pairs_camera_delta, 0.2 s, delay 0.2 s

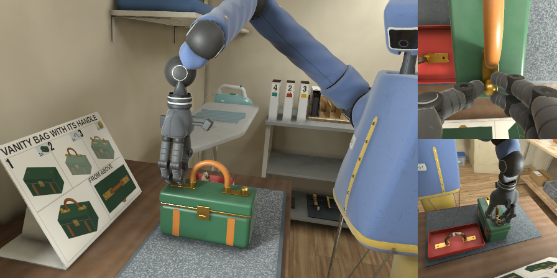R -80 93 892, -5 96 26, -31 24 -92, 8, tips 0 -16 175, 15 14 177, -15 15 178. Camera 496, 5 -96 -27

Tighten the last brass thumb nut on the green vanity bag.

position x=+2 y=+0 z=-2 rotation rx=-1.9 ry=+40.2 rz=+10.9 grip=-8 thumb thumb_x=+0 thumb_y=+8 thumb_z=-3 index index_x=+0 index_y=-7 index_z=-2 middle middle_x=+0 middle_y=-7 middle_z=-3
